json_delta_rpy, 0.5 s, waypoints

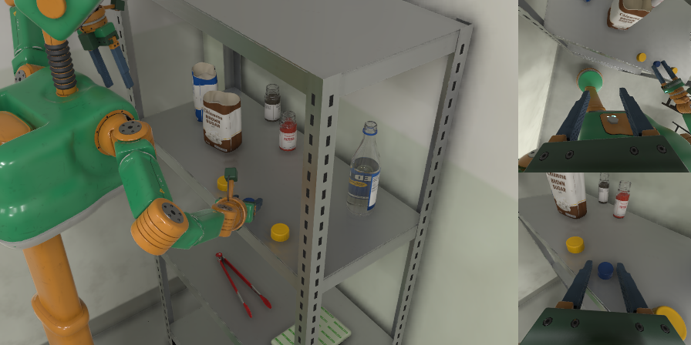R 309 -241 1054, 75 44 -49, 51 -86 1, 46. L 217 81 1283, 13 -21 -97, 23 -95 24, 56. Camera -415 -979 1908, 58 56 -60, 69 -72 -1

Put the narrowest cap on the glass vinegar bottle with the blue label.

{"right": {"position": {"x": -0.5, "y": 0.6, "z": -0.3}, "rotation": {"roll": 0.0, "pitch": 0.1, "yaw": 0.0}, "grip": 0.00}, "left": {"position": {"x": 0.3, "y": 0.0, "z": 0.0}}}
